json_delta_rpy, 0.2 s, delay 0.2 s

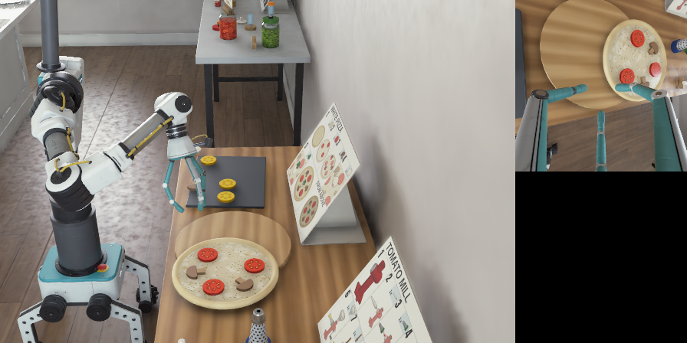R 489 -438 109, 21 -38 -90, -55 -81 21, 64, tips 0 -38 200, 34 19 199, -33 19 199. Base. Camera 607 -1894 1066, 4 86 -50, 100 -4 0

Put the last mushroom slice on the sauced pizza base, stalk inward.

{"arm": {"position": {"x": -3.4, "y": 26.3, "z": -1.6}, "rotation": {"roll": 2.3, "pitch": 0.4, "yaw": -7.9}}}
